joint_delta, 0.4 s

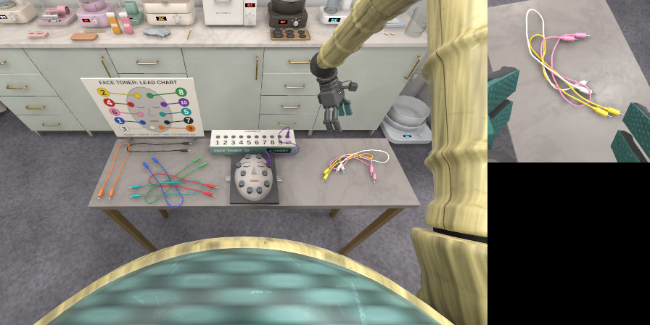R joints 121 8 4 84 -40 -63 -32, 777 -370 192, -32 -44 -84, -82 58 1, 100. Torso joints 787. Base. Camera 124 0 807, 60 0 -80, 0 -100 0

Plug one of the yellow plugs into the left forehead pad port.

R464494471455526435527500 B500500500
